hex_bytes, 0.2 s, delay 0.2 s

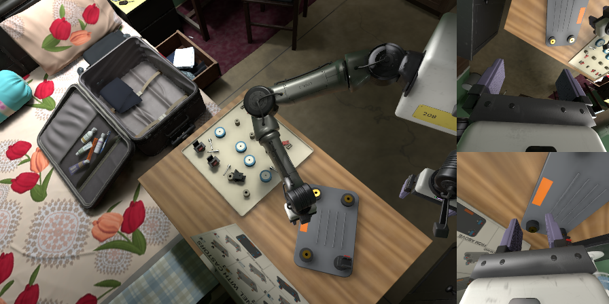R 78 1169 290, 2 99 -10, 95 1 31, 43. L 364 833 238, 0 100 0, -88 0 48, 94. Base. Camera 1299, -14 89 43, 99 15 0

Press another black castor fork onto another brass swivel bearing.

A9F73C8358579F85B2899800800800800800800000800800800
